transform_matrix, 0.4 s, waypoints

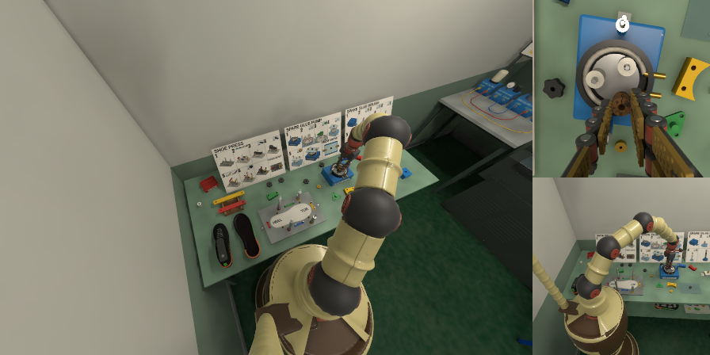R 616 -394 129, 0 -1 -100, -92 -40 0, 22. Base. Camera 50 172 1014, 54 -10 -84, -18 -98 0
matrix: 0.399 -0.917 0.001 0.616 -0.917 -0.399 -0.009 -0.394 0.009 0.003 -1.000 0.129; gripper: 0.022
base: 0.000 0.000 0.000

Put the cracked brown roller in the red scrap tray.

matrix: 0.311 -0.950 0.003 0.617 -0.950 -0.311 -0.009 -0.362 0.010 0.000 -1.000 0.197; gripper: 0.016
